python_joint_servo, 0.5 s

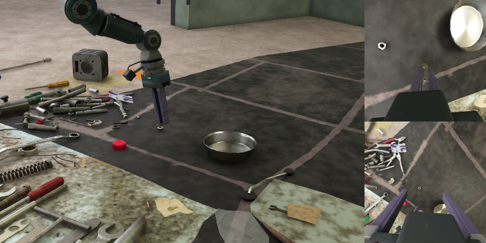R joints 81 -5 -85 68 -100 92 -108, 345 51 386, 0 0 -100, 0 -100 0, 80. L joints -3 27 -63 93 22 -60 9, 93 73 87, -10 -20 -98, -73 -66 20, 12. Torso joints 23. Camera -1267 44 624, 93 -2 -37, -1 -100 2
right.servo_j([1.422, -0.092, -1.480, 1.180, -1.748, 1.611, -1.879])
right.gripper.move(0.080)
left.servo_j([-0.055, 0.472, -1.096, 1.618, 0.379, -1.053, 0.158])
left.gripper.move(0.012)
torso.move(0.023)

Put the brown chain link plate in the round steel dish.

right.servo_j([1.421, -0.092, -1.480, 1.181, -1.748, 1.610, -1.879])
left.servo_j([-0.216, 0.130, -1.072, 1.424, 0.112, -0.965, 0.493])
left.gripper.move(0.000)
